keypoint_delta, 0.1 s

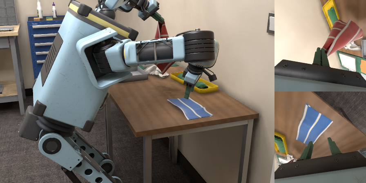R 224 485 1333, -12 93 35, -47 26 -84, 49. L 126 216 1728, 72 61 34, -69 59 41, 2. Base. Camera 1381, 0 34 94, 100 1 0

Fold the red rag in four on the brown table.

R503498494500492510488493517 L507500487498501501504499493 B500500500
